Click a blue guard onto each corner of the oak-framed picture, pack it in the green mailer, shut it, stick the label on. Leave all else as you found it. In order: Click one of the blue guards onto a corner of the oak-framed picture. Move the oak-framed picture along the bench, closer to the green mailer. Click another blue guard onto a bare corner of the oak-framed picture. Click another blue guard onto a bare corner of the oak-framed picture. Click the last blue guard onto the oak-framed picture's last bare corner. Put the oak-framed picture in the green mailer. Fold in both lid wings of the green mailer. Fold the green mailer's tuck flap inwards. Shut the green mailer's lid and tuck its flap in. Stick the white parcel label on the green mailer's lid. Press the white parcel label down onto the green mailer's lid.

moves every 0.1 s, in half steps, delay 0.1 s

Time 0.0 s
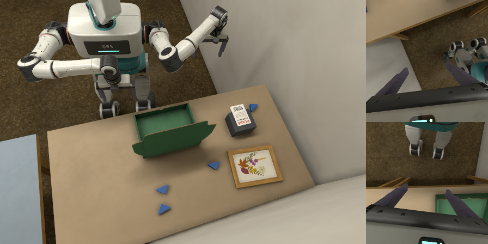C566 R448753386500600500599500512128e374698386 L558748457500600500401500488128e507694403

hold
R500496500 L500496500
R500486500e500486500 L500488500e500488500
R500474500e500472500 L500474500e500474500
R500464500e500464500 L500464500e500462500
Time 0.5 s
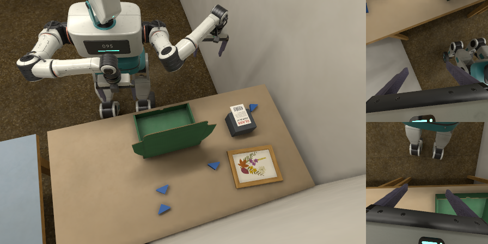C566 R448751386500600500599500511128e374697386 L558746457500600500401500488128e507693403

R500454500e500458500 L500454500e500456502
R500448500e502454502 L500448500e500454502
R500454500e500456502 L500452500e500458502
R500462500e500462500 L500462500e500462500
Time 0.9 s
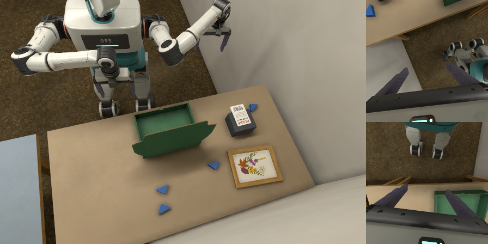C566 R448740386500600500599500511128e374687386 L558735457500600500401500488128e507683404

R500464500e500464498 L500464500e500462500
R500462500e500462500 L500462500e500460500
R500462500e500462500 L500462500e500462500
R500462500e500462500 L500462500e500462500
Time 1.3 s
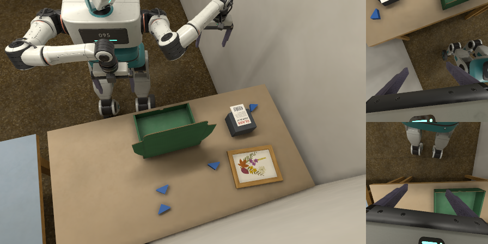C566 R448731386500600500599500511128e375677386 L558726457500600500401500488128e507672404

R500462500e500462500 L500462500e500462500
R500462500e500462500 L500462500e500462500
R500464500e500462500 L500464500e500464500
R500464500e500462500 L500464500e500464500
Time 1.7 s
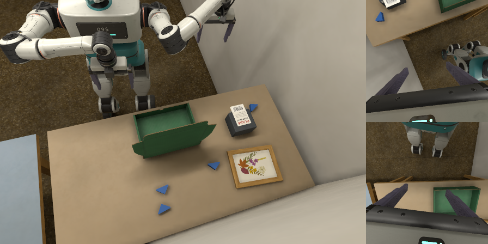C566 R448723386500600500599500511128e375670386 L558718457500600500401500488128e507666404

R500466500e500464498 L500466500e500464498
R500464500e498462498 L500464500e500462498
R500468500e498462498 L500468500e500462498
R500480500e498472498 L500478500e500472498
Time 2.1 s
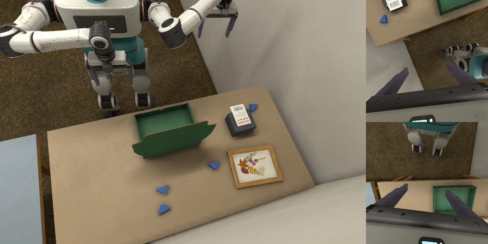C566 R449715386500600500599500512128e374662386 L558710457500600500401500488128e507658404

R500492500
hold
hold
hold
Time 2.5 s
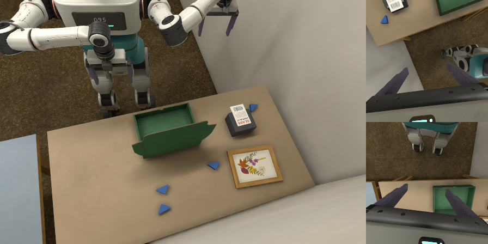C566 R448714386500600500599500512128e374659385 L558709457500600500401500488128e507654403

hold
R479510489500510500460 L505488482503504488460
R455524477500524500460 L513474461508506476460
R434534464500536500460 L515462447512508469460
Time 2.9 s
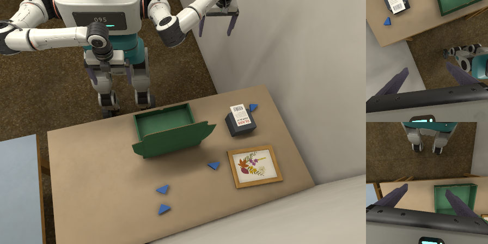C566 R446715384500600500600500506128e372659385 L559707455506600501401506490128e505655402

R421540457500544500460 L520456439514512463500
R417544455500550500460 L522454433515516459460
R415546454500554500472 L521450429515518459462e421568485
R413546454500558500500 L521450427519520459500e451592487
